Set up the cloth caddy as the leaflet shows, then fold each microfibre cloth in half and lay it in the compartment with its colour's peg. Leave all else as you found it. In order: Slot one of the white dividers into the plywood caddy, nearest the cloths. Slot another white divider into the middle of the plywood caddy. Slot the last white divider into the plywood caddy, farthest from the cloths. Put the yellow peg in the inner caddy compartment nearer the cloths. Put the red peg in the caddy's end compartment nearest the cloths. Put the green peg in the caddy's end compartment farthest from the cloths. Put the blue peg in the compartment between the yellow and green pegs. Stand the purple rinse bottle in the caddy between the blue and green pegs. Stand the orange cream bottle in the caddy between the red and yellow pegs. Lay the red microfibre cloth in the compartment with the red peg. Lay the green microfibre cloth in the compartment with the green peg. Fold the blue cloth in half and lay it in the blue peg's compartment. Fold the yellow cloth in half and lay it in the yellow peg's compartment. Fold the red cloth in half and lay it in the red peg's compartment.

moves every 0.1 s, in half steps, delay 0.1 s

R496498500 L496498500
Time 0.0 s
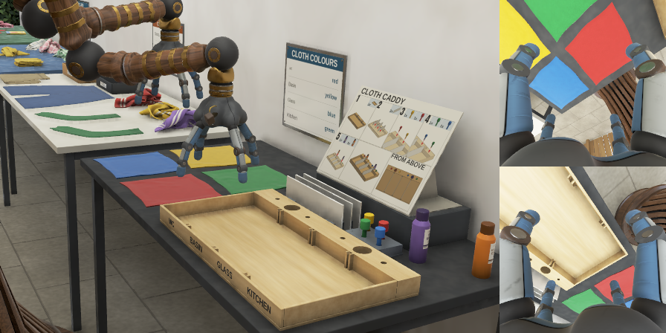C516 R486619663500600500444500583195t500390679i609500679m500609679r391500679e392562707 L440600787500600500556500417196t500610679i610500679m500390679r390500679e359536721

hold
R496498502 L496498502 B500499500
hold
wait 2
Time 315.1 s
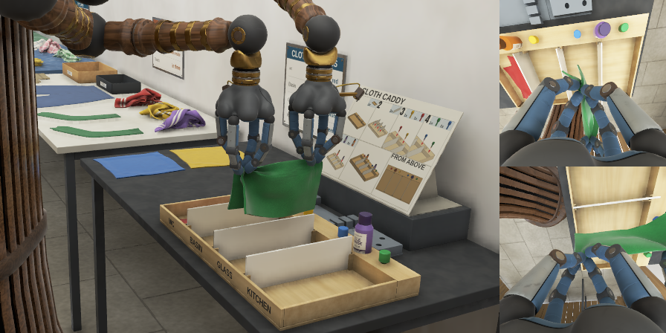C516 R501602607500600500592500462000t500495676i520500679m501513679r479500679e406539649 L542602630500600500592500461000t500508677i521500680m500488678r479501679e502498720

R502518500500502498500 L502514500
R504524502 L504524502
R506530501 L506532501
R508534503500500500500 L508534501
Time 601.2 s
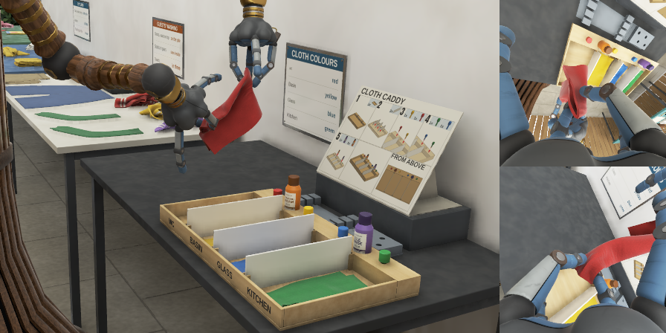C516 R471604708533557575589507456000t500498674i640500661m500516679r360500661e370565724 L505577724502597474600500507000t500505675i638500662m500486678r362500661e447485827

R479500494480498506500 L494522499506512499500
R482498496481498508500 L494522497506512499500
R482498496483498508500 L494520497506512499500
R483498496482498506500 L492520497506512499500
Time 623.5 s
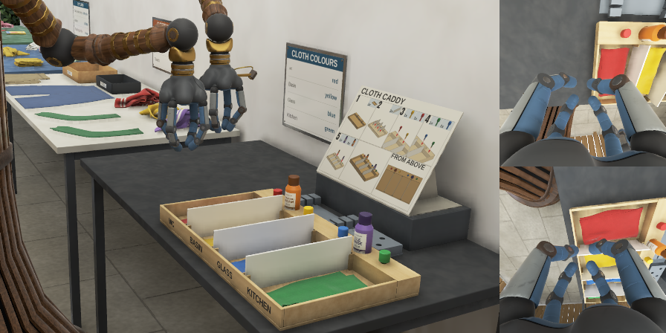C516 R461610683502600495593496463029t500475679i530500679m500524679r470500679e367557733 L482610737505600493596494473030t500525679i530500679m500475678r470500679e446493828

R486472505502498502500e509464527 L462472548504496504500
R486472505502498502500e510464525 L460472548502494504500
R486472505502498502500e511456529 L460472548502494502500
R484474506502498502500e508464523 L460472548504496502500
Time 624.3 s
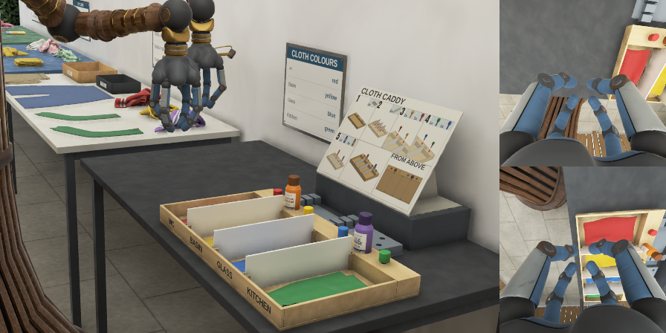C516 R455598687500600498594499467029t500475679i530500679m500524679r470500679e368541744 L466598761502600498598498482030t500525679i530500679m500475678r470500679e432480847

R486476503502498502500e503480512 L466476544504494504500
R488478503e503488508 L469480535
R492484501e505484508 L478484522502498502500
R494490499500498500500e505478510 L487490513
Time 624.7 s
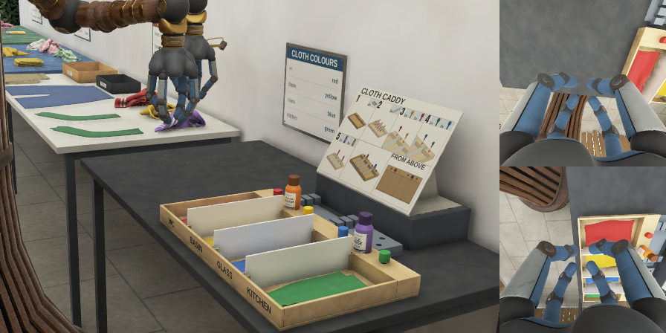C516 R453593688500600500595500468029t500475679i530500679m500524679r470500679e369535747 L460593769500600499599500485030t500525679i530500679m500475678r470500679e424474854

Re505484508 L494494505500498502500
hold
hold
hold
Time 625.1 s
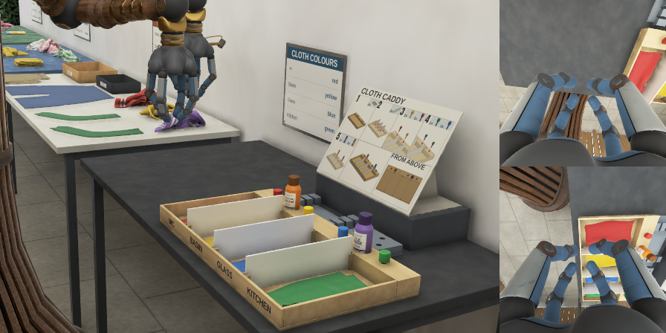C516 R453592688500600500595500469029t500475679i530500679m500524679r470500679e369532749 L459592772499600500599501486030t500525679i530500679m500475678r470500679e422473856

hold
hold
L496500496
hold
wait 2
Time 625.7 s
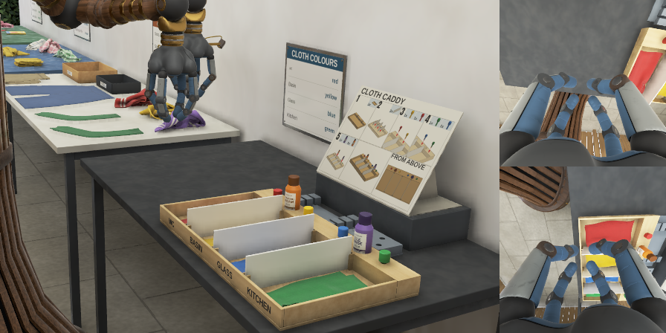C516 R453592688500600500595500469029t500475679i530500679m500524679r470500679e369532749 L458592771499600500599501486030t500525679i530500679m500475678r470500679e423473856

Rt500493499i506500499m500506500r494500499
Rt500488501i512500504r487500504
Rt500480506i513500504m500513505r487500504
Rt500480505i513500504m500513504r487500504
Rt500480504i513500503m500513504r487500503
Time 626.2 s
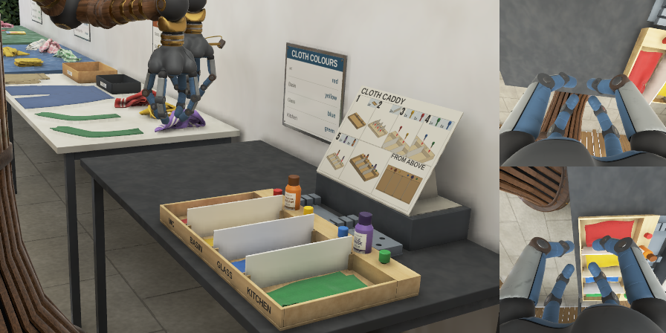C516 R453592688500600500595500469047t500464680i539500681m500530680r460500681e369532749 L458592771499600500599501486030t500525679i530500679m500475678r470500679e423473856

Rt500479502i513500503m500513503r487500503
Rt500479502i513500502m500513503r487500502
Rt500479500i514500502m500514502r486500502
Rt500479499i514500501m500514502r486500501
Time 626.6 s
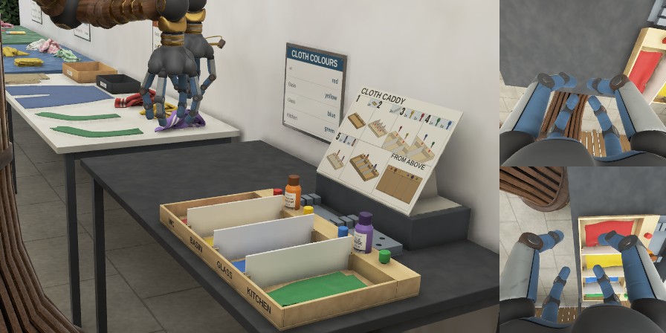C516 R453592688500600500595500469095t500434686i555500685m500549685r444500685e369532749 L458592771499600500599501486030t500525679i530500679m500475678r470500679e423473856

Rt500479498i514500501m500514502r486500501
Rt500479497i514500500m500514501r486500500
Rt500482496i514500500m500514500r486500499
Rt500486497i514500499m500514500r486500499 Lt500512499i507500499m500493499r493500499
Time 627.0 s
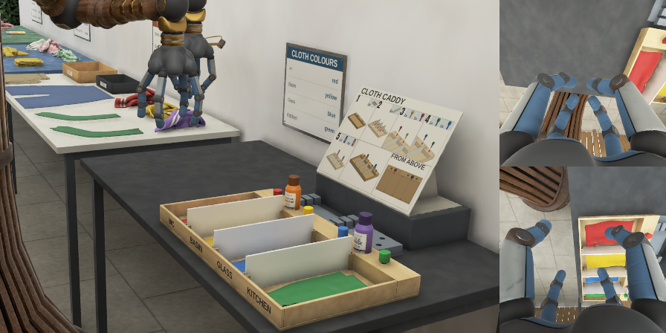C516 R453592688500600500595500469137t500408683i572500686m500565687r427500686e369532749 L458592771499600500599501486030t500525679i530500679m500475678r470500679e423473856

Rt500491498i514500499m500514499r486500498 Li509500500r491500500
Rt500494499i514500498m500514499r486500498 Lt500527507i517500505m500483506r483500505
Rt500494499i514500497m500514498r486500497 Lt500527505i517500505m500483505r483500504
Rt500495499i514500497m500514498r486500497 Lt500527504i517500504m500483505r483500504
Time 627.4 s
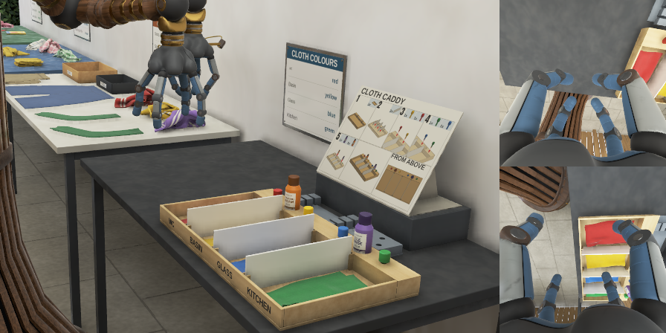C516 R453592688500600500595500469163t500397681i587500685m500579687r413500684e369532749 L458592771499600500599501486052t500539680i538500680m500468679r461500679e423473856

Rt500495499i514500496m500514497r486500496 Lt500528501i518500503m500482503r482500503
Rt500495499i513500496m500514497r488500497 Lt500528499i518500502m500482503r482500502
Rt500495499i511500497m500513497r491500497 Lt500527498i518500501m500482502r482500501
Rm500511496r494500498 Lt500522497i518500500m500482501r482500500
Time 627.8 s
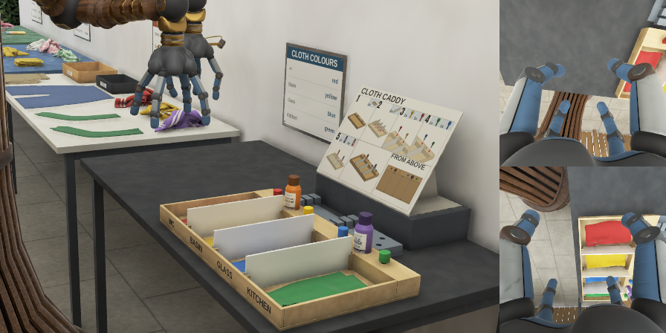C516 R453592688500600500595500469189t500389679i605500680m500598683r395500680e369532749 L458592771499600500599501486118t500580684i563500685m500443685r437500685e423473856

Rm500509496r496500499 Lt500515498i518500499m500482500r482500499
Rt500501500m500507497 Lt500511498i518500498m500482499r482500498
Rt500503500 Lt500509499i518500498m500482499r482500498
Rt500503500 Lt500508499i518500497m500482498r482500497
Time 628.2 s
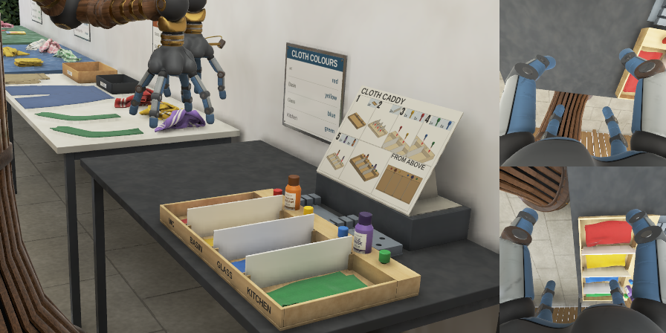C516 R453592688500600500595500469195t500388679i610500679m500608679r390500679e369532749 L458592771499600500599501486159t500600681i584500684m500422685r416500684e423473856

Lt500507499i518500496m500482497r484500497
Lt500508498i515500496m500482496r487500497
Lt500508498i512500497m500482495r490500498
Lt500505498i508500498r492500498
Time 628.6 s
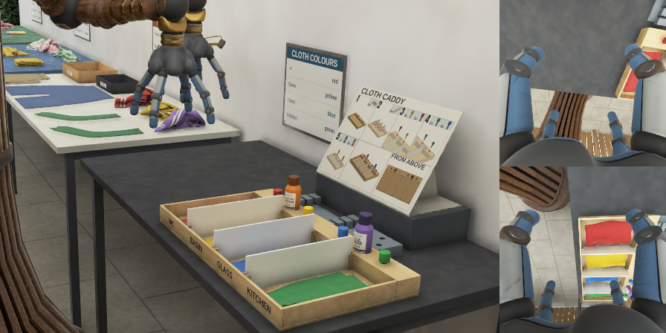C516 R453592688500600500595500469195t500390679i610500679m500610679r390500679e369532749 L458592771499600500599501486190t500610679i604500680m500400682r397500681e423473856

Lt500500499r494500499
Lt500497501
Lt500497501
hold
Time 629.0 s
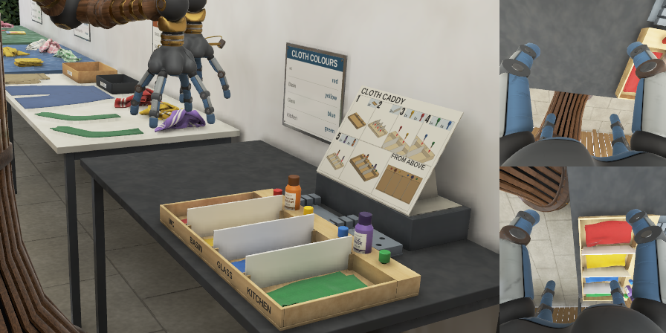C516 R453592688500600500595500469195t500390679i610500679m500610679r390500679e369532749 L458592771499600500599501486196t500612679i609500679m500391679r390500679e423473856

hold
Lt500499500
hold
hold
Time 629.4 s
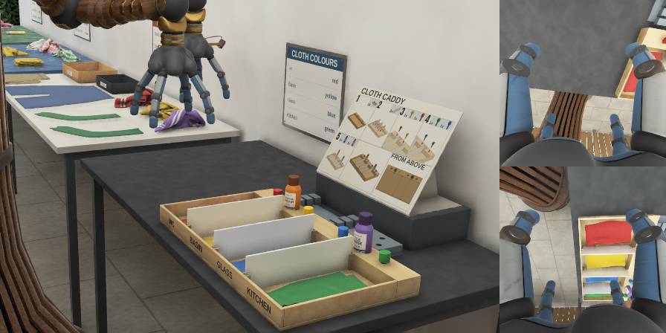C516 R453592688500600500595500469195t500390679i610500679m500610679r390500679e369532749 L458592771499600500599501486196t500610679i609500679m500391679r390500679e423473856

hold
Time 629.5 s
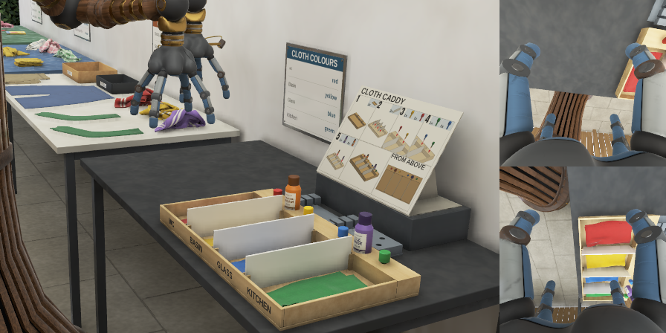C516 R453592688500600500595500469195t500390679i610500679m500610679r390500679e369532749 L458592771499600500599501486196t500610679i609500679m500391679r390500679e423473856

hold
hold
hold
hold
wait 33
done
